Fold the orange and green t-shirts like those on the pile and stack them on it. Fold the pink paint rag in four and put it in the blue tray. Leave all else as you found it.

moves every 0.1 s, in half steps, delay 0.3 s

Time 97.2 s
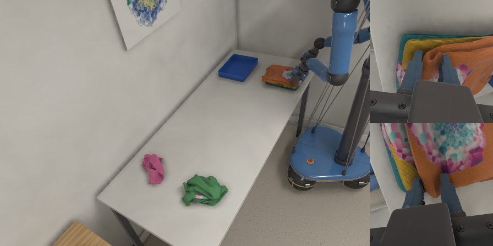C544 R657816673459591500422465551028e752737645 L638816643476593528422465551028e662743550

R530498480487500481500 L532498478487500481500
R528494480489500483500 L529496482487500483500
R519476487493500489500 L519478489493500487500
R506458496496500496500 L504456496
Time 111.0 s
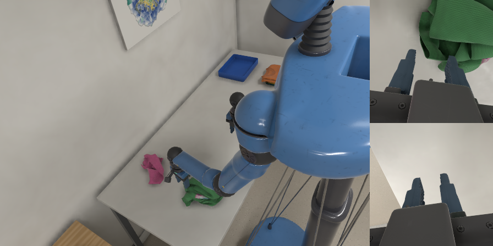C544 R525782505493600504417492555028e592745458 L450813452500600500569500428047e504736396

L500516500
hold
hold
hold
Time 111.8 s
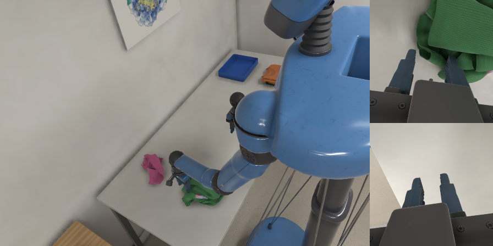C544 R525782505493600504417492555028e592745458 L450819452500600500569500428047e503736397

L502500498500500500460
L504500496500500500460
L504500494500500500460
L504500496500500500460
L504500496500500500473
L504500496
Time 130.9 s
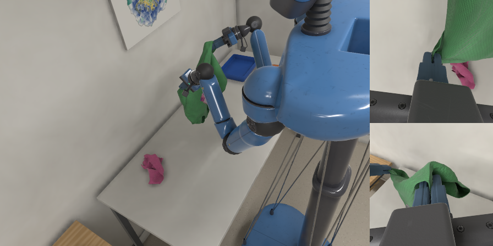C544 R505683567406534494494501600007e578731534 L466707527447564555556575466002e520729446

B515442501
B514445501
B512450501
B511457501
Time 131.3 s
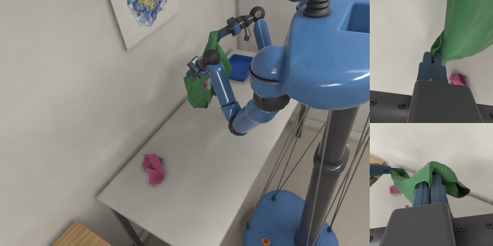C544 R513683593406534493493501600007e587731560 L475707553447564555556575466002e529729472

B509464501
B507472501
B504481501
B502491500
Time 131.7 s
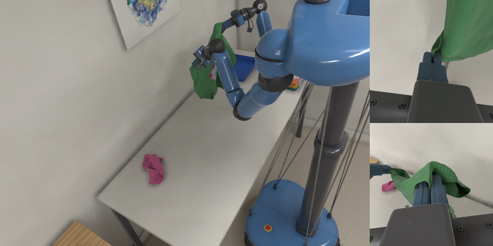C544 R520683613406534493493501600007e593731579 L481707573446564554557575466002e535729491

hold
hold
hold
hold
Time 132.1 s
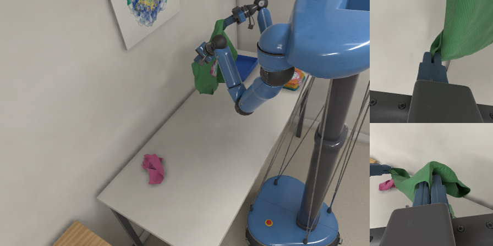C544 R521683618406534493493501600007e595731585 L483707578446564554557575467002e537729496

hold
hold
hold
hold
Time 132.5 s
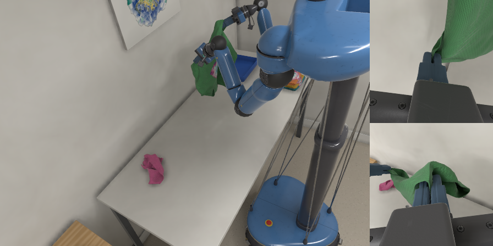C544 R520682616406534493493500600007e594731584 L482707576446564555557575467002e537729496

hold
hold
R473508506500506498500 L474496498500500502500
R451520516500510496500 L450492500500500504500
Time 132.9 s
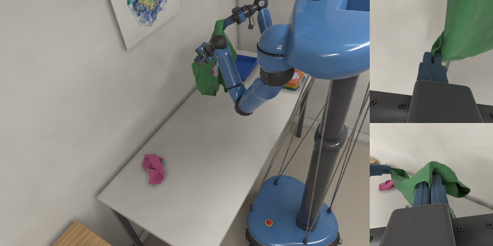C544 R521683617406534493493501600007e595731584 L483707577446564555557575467002e537729496

R440526522500512494500 L440492499502500504500
R438524521500512494500 L438494497502498504500
R440522518500512494500 L440492497502498506500
R443522516500514494500 L442490498
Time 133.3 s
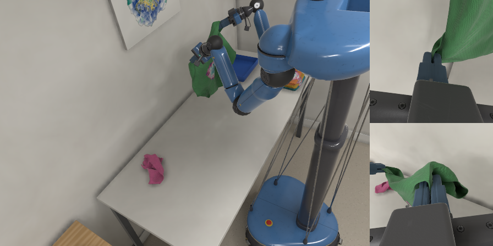C544 R512686620407537498499501600007e590730583 L474706576445563555555577467002e533728497

R444522518500514494500 L444490496500500506500
R444522518500512494500 L444490498502500506500
R444522518498512494500 L442492498502498506500
R444524520498512494500 L442492498
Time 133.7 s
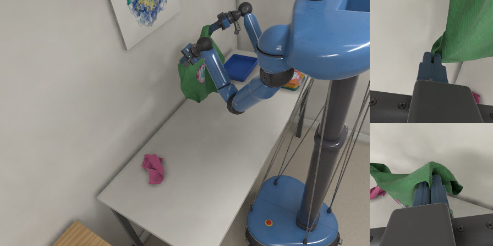C544 R499692624409541507508500600007e584729581 L461704576442561554552579468002e527725497

R442522520500512494500 L442492500500500504500
R447520516500512496500 L446492498502500506500
R469512508500508498500 L468494498
R492502501
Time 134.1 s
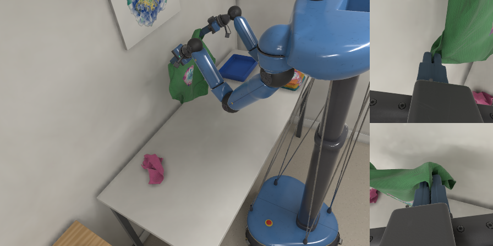C544 R486697629412546514516500599007e577726580 L447703576440559554550581468002e520721497

hold
hold
L502498500
hold
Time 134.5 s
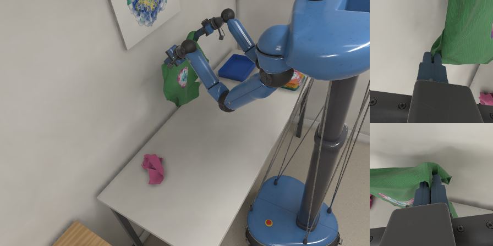C544 R481699630413547517520500598007e575725580 L443702576439557555549582469002e519721497

L498500502
L498500502
hold
hold
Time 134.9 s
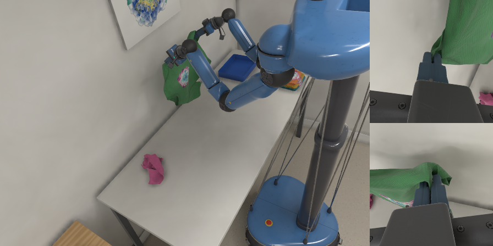C544 R482699630413547517520500598007e575725580 L443702576439557555549582469002e519721497

hold
hold
hold
hold
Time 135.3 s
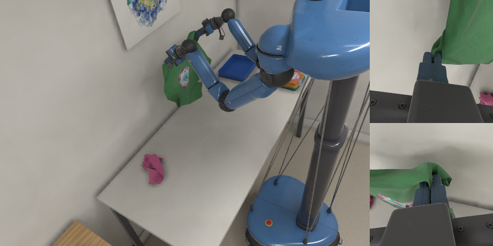C544 R482698630413547517520500598007e575725580 L443702576439557555549582469002e519720497

hold
hold
hold
hold
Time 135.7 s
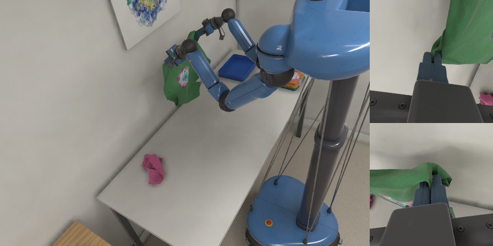C544 R481699630413547517520500598007e575725580 L443702576439557555549582469002e519720497

hold
hold
hold
hold
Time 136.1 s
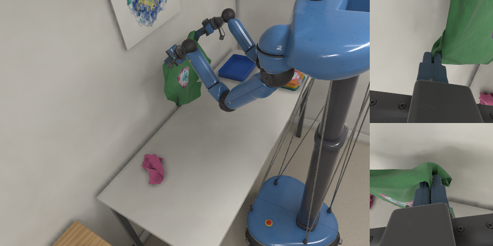C544 R482698630413547517520500598007e575725580 L443702576439557555549582469002e519720497

hold
hold
hold
hold
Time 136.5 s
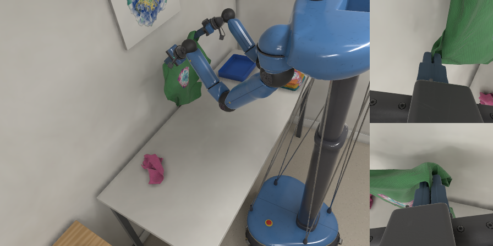C544 R481699630413547517520500598007e575725580 L443702576439557555549582469002e519720497

hold
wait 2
R525530484500496494500 L526528480496500496500
R549562466499494488500 L549558462493500491500
R557570458499492488500 L560566454491500491500
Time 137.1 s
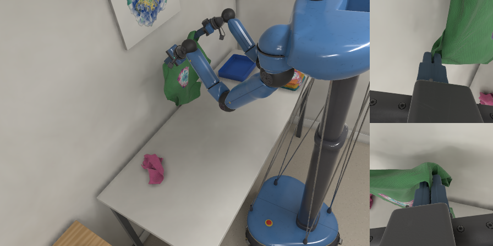C544 R481699630413547517520500598007e575725580 L443702576439557555549582469002e519720497

R557568456499490488500 L562564455491500491500
R557570456497490486500 L562566453491498489500
R557572458497490486500 L560568452489498489500
R557572456499488484500 L560570454487500489500
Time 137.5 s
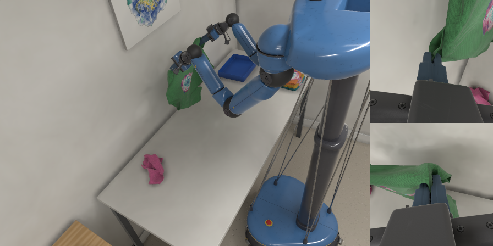C544 R491711623416554513514499599007e585733572 L453714568442563551553577465002e527730489

R558572454499486482500 L560570454485498489500
R560572454499486482500 L562570453485498489500
R562572455499486482500 L564570451485498489500
R562572453499486482500 L564568449485498489500
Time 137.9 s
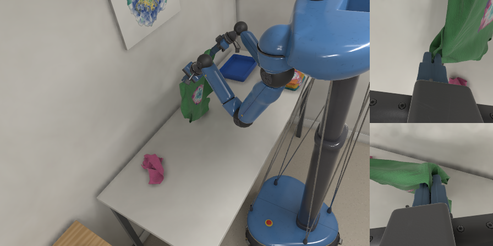C544 R504727613423563505506499600007e595739563 L467730558447572545559569459002e537737480

R562572455499486484500 L564568451487500489500
R559572456501486486500 L562572453489500489500
R557572456503484486500 L558574454491500487500
R555574456503484486500 L558574454491500487500
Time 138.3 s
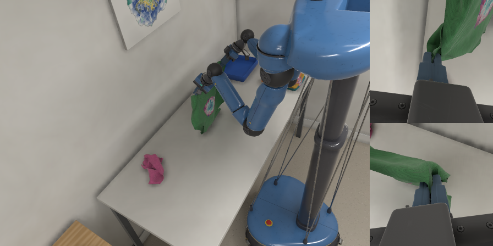C544 R518744603432573497495500600007e605743553 L481745547453581536565559452002e547742468

R555574456501484486500 L558574454491500487500
R557574456501484486500 L558572454491500489500
R557574456503484486500 L560572454491500489500
R557574456503484488500 L560574454493500487500
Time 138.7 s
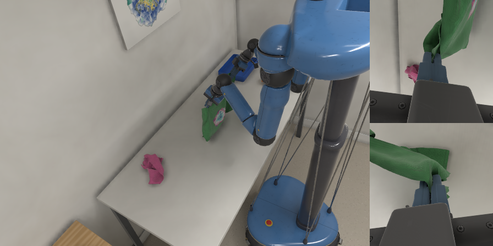C544 R530760593440580491483499599007e616745542 L494762537460587529570550449002e556744455

R557572456503484488500 L560574454493500487500
R555570458503484488500 L556572454493500489500
R551568460505482490500 L554568456495500492500
R551568458505482490500 L553568458495500492500
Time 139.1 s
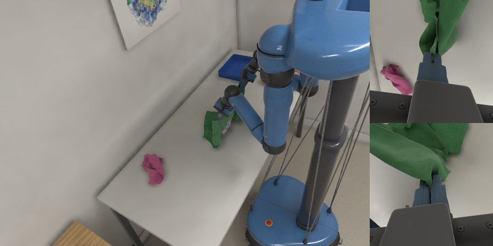C544 R543777583450585485471500596007e625744531 L507778526468592524574540446002e563744442

R551568458505484490500 L553568458494500494500
R551568460505484492500 L553566458494500494500
R551568460503482492500 L555566456495500492500
R551566460505482490500 L555568456495500492500
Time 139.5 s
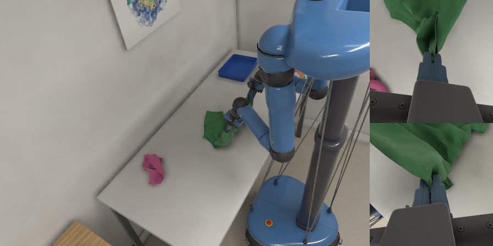C544 R555792574459589482459499591007e632741523 L519794517473594520576533444002e567742431

R549566462505484490500 L551568458496502494500
R543558467502486494500 L543560465496502494500
R536552473502486496500 L536552473496500494500
R534548477504488496500 L534550479496500494500
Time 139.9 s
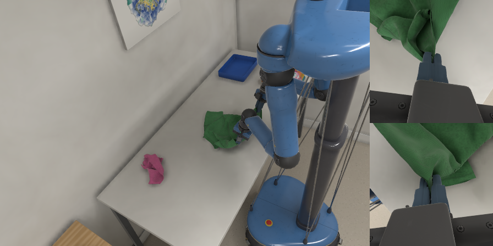C544 R566808564467592480447500585007e638739517 L531809507478596516578527443002e567739421

R530544478504490496500 L530548478494500494500
R519526487 L519528485
R506508496500498498500
hold
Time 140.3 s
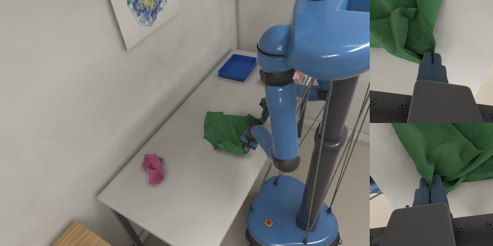C544 R574819558472594479439500579007e640737514 L539821501482598513578522442002e565739419

hold
hold
R500500500500500500533 L500500500500500500537
hold
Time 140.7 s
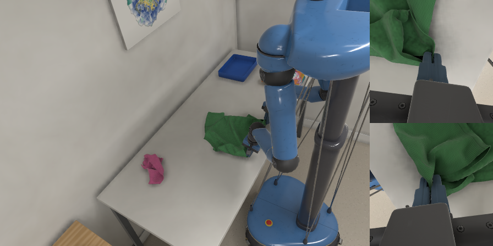C544 R576822557474594479438500578007e640737514 L541824500483598512579521442002e565739419

L500500500
R500498500
hold
hold
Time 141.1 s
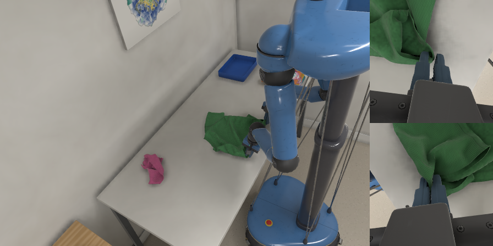C544 R576822557474594479438500578018e640737514 L541824500483598512579521442025e565739419

hold
hold
R498494500 L500494500
R498474504506496494500 L500476498498500496500
R497456508511494487500 L500458494496500494500
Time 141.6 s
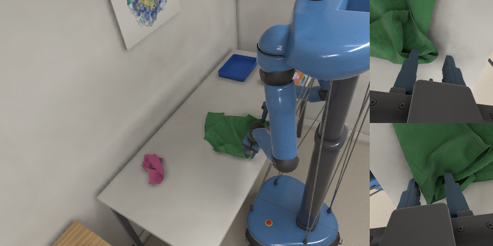C544 R576822557474594479438500578040e640737514 L541824500483598512579521442039e565739419

R497448510513494485500 L503450492494500494500
R495446514513494485500 L497448492494500494500
R489446533511494487500 L472444494496502496500
R484446555509492489500 L448440496496504498500
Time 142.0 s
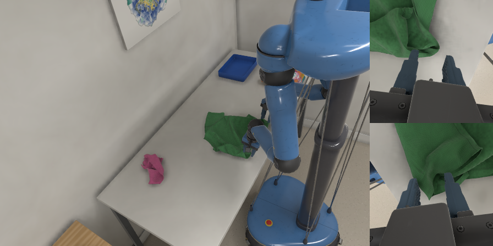C544 R575813559482597485435499576040e645737517 L541816499487599510579516441039e566738417

R481448567509492491500 L432438499496506498500
R478448573509492491500 L424436500496506498500
R478448575509492491500 L422436498496506498500
R478446575509492491500 L422434496496506498500
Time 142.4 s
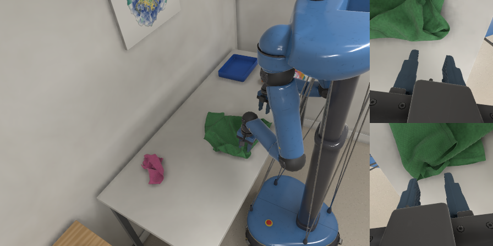C544 R572801569491599492431499572040e639740523 L531803498490599508578513439039e573739422

R478448573509492491500 L424434496496506498500
R481452567507492492500 L432442497
R489472539 L458466499498502500500
R497492510502498498500
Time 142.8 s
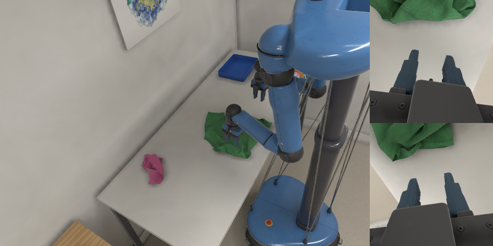C544 R568790586498600498426500568040e626744532 L514788497493600506575509435039e572742436

hold
hold
hold
R498500500500504500497 L500500500500498500500
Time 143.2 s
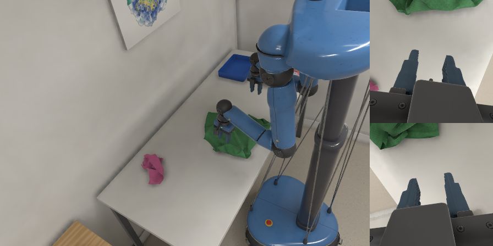C544 R566786591500600500425500566040e622744536 L509784497493600505575508434039e569743440

R482500497500516500497 L498500506500484500500
R464500493500530500500 L497500510500470500500
R457500491500536500500 L499500512500466498500
R459500489502536500500 L501500510502464498500
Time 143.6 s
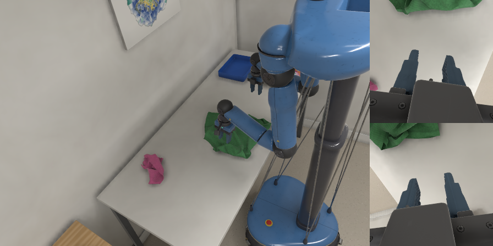C544 R565786590500600500428500570037e621744537 L509784497493600505578509438039e569743440

R461500489502536500500 L501500510502464498500
R459498489500536500500 L501500510500464498500
R459498489500536500500 L499500510500464498500
R459500491500536500500 L499498512502464498500
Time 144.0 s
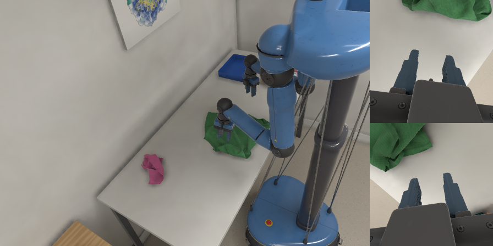C544 R555786588500600501450499587037e618745540 L509784500493600504592508462039e567744441

R459500491500536500500 L499498512502464498500
R459498489500536500500 L499500510500464500500
R461498489502536500500 L501500510500464500500
R461500489502536500500 L501500510502466498500
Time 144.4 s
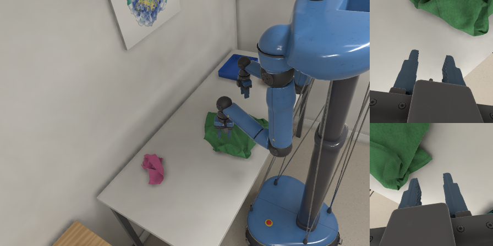C544 R546786586501600501476499597037e612744544 L509784502493600503599507489039e565744443

R459500489500536500500 L499500510502466498500
R459500489500536500500 L499500510500464498500
R459500489500536500500 L501500510500464498500
R459498491500536500500 L501498510502464498500
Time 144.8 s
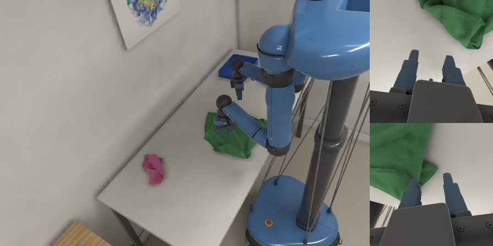C544 R537786583502600502504498600037e605744547 L509784504493600502598506516039e563744445

R461498489500536500500 L499498512502464498500
R461500489502536500500 L499500512500464498500
R459500489502536500500 L501500510500464498500
R459498489500536502500 L501500510502464500500
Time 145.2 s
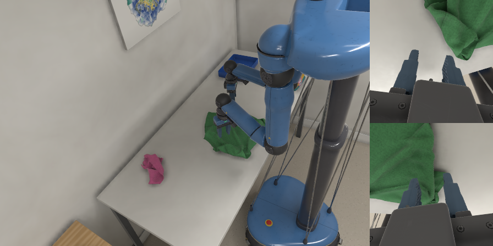C544 R528786581503600502532498595037e598742549 L509784507495600501590505543039e562744447

R459498489500536502500 L499500510502466500500
R459500489500536500500 L499498510500466498500
R461500489502536500500 L501498510500464498500
R461498489502536500500 L501500512502464498500
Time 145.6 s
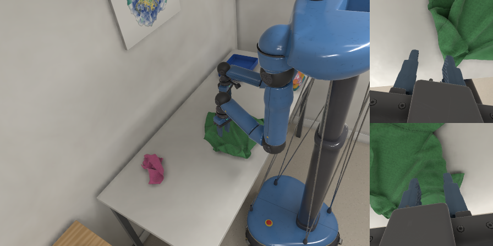C544 R519786579503600501557497582037e591740551 L509784509495600500575504566039e560745449

R459498489500536500500 L501500512502464498500
R459500489500536500500 L501500510500464498500
R459500491500536500500 L501500510500464498500
R459498489500536500500 L499498512502464498500
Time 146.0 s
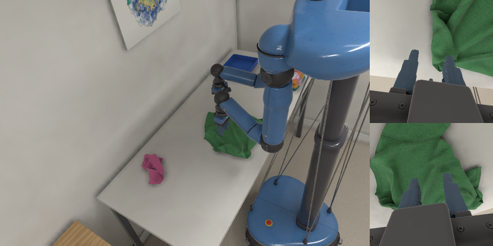C544 R509786576504600501577496563037e583738552 L509784512497600500554502584039e558745451

R459498489502536500500 L499498512502464500500
R459500489502536500500 L501500510500464500500
R461500489500536500500 L501500510500464498500
R461498489500536500500 L501500510502466498500
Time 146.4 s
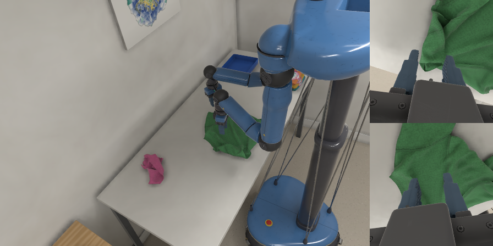C544 R500786574505600501592495539037e574734553 L509784514498600499528501596039e557745453

R459498489502536500500 L501500510502466498500
R459498489502536500500 L499498512500464498500
R459498489502536500500 L499498512500464498500
R463500491500534502500 L501500510502468498500
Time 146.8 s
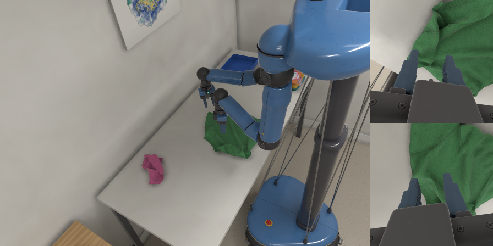C544 R491786572506600500599494512037e566728553 L509784517499600500501500600039e556744454

R478500494500520502500 L502500506502480500500
R492498497
hold
R502498500500500500500
